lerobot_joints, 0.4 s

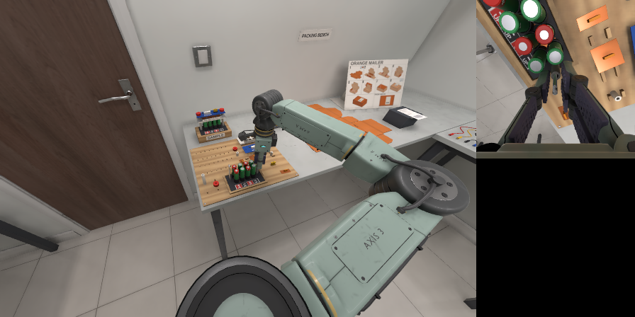R joints 62 100 -81 109 -78 95 -39, 686 -46 64, 0 0 -100, 100 -3 0, 15. Torso joints 590. Base. Head 4 44. Camera 238 6 517, 72 5 -70, 7 -100 0
{"j1.pos": 61.7, "j2.pos": 100.1, "j3.pos": -81.1, "j4.pos": 109.4, "j5.pos": -77.5, "j6.pos": 94.7, "j7.pos": -39.1, "grip.pos": 13, "t1.pos": 590.0, "forward.pos": 0.0, "left.pos": 0.0, "turn_left.pos": 0.0, "pan.pos": 4.3, "tilt.pos": 44.1}

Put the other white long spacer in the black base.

{"j1.pos": 61.5, "j2.pos": 101.9, "j3.pos": -78.8, "j4.pos": 108.1, "j5.pos": -75.2, "j6.pos": 96.5, "j7.pos": -39.5, "grip.pos": 13, "t1.pos": 590.1, "forward.pos": 0.0, "left.pos": 0.1, "turn_left.pos": 0.0, "pan.pos": 4.1, "tilt.pos": 44.1}
